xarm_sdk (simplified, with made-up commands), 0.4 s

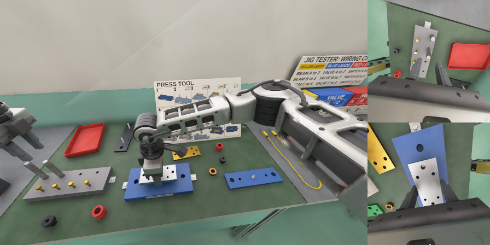R 366 54 64, 0 0 -100, -100 -1 0, 56. L 415 423 170, 0 0 -100, 100 2 0, 34. Base. Camera 126 -9 476, 78 -8 -62, -10 -99 0
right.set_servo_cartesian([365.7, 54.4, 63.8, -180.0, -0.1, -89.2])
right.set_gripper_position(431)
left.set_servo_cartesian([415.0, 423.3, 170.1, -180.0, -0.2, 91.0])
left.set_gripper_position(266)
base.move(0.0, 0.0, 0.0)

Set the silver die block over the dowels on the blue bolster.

right.set_servo_cartesian([366.0, 53.6, 42.9, -180.0, -0.1, -89.2])
right.set_gripper_position(351)
left.set_servo_cartesian([414.8, 423.2, 170.3, -180.0, -0.1, 91.0])
base.move(-0.2, 0.0, 0.0)
